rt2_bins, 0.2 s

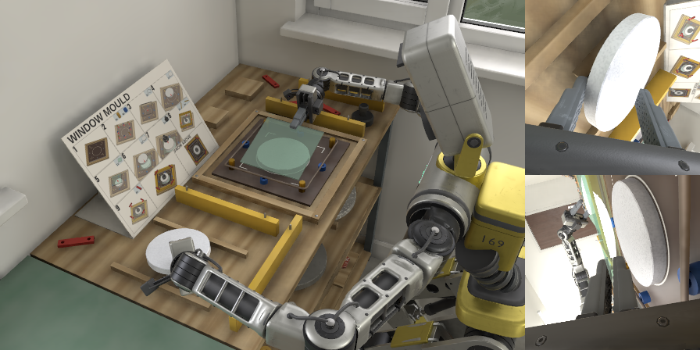R 521 -188 860, -2 97 -24, 0 -24 -97, 5. L 536 373 839, 53 -53 -66, 47 -47 75, 52. Base. Camera -17 1005 1773, 37 -67 -64, -89 -46 -2

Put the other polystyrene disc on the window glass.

0 128 128 128 128 128 128 255 129 127 142 110 110 129 134 128 128 128
